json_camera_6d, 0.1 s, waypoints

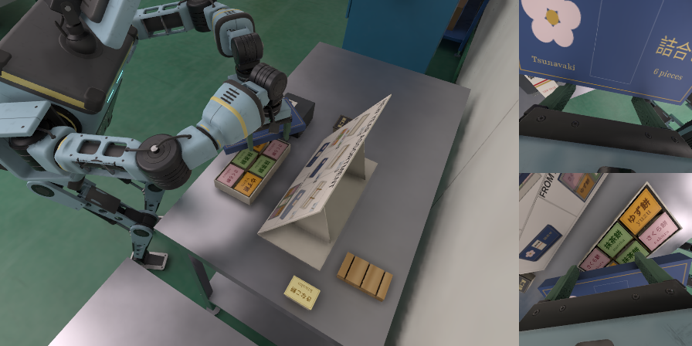R 26 -94 951, 3 60 80, -93 31 -21, 101. L -32 -208 1037, 1 58 81, -93 31 -21, 101. Base. Camera 1677, 0 -60 -80
{"right": {"position": [0.026, -0.094, 0.951], "rotation": [0.371, 0.734, -0.569, -0.928, 0.310, -0.206], "gripper": 0.101}, "left": {"position": [-0.032, -0.208, 1.037], "rotation": [0.372, 0.752, -0.545, -0.928, 0.305, -0.212], "gripper": 0.101}, "base": [0.000, 0.000, 0.000]}

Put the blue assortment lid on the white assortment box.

{"right": {"position": [0.038, -0.077, 0.938], "rotation": [0.662, 0.596, -0.454, -0.749, 0.543, -0.379], "gripper": 0.100}, "left": {"position": [-0.064, -0.158, 0.997], "rotation": [0.652, 0.604, -0.458, -0.758, 0.529, -0.382], "gripper": 0.100}, "base": [0.000, 0.000, 0.000]}
